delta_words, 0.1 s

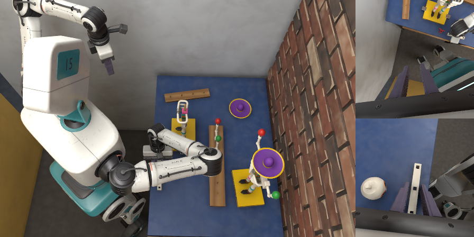R -70 1454 423, 2 89 -46, -100 0 -3, 31. L -254 1017 717, 0 100 -1, 39 0 -92, 30. Base. Camera 1474, 1 90 44, 100 -1 0

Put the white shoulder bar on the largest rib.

R right 0 tipaway 0 close 31 L right 0 B500500500
